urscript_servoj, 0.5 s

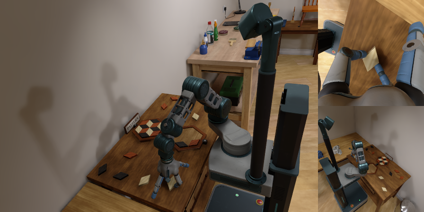R joints 40 -113 33 97 1 50 92, 309 290 25, 1 0 -100, 95 -32 1, 39, tips 0 -29 157, 120 0 142, 0 29 157, -120 0 142. Torso joints 550. Base. Camera -120 911 968, 47 -70 -54, -87 -47 -16
servoj([0.6934, -1.9728, 0.5720, 1.6951, 0.0108, 0.8772, 1.5970])
rq_move(192)
set_thumb([0.000, -0.029, 0.157])
set_index([0.120, 0.000, 0.142])
set_middle([0.000, 0.029, 0.157])
set_ring([-0.120, 0.000, 0.142])
set_torso([0.550])
set_base([0.000, 0.000, 0.0000])

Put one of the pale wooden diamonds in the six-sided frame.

servoj([0.8311, -1.9684, 0.3911, 1.8477, -0.0551, 0.9142, 1.4341])
rq_move(216)
set_thumb([0.000, -0.026, 0.156])
set_index([0.113, 0.000, 0.146])
set_middle([0.000, 0.024, 0.155])
set_ring([-0.114, 0.000, 0.146])
set_base([0.000, 0.000, -0.0001])
